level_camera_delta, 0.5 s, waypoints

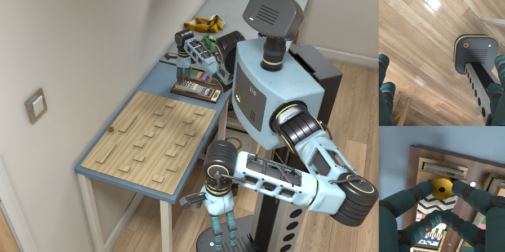R -8 1226 1696, -1 100 0, 14 0 99, 18, tips 18 -17 130, 19 17 131, -19 6 127, -19 -6 127. L 77 892 633, 0 100 0, -35 0 94, 112, tips 19 66 131, 19 -66 131, -19 -66 131, -19 66 131. Base. Camera 1288, 1 67 74, 100 -2 0

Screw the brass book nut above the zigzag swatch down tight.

R485500485499648500485t500516493i500474488m500489494r500511494 L500500500 B500500500
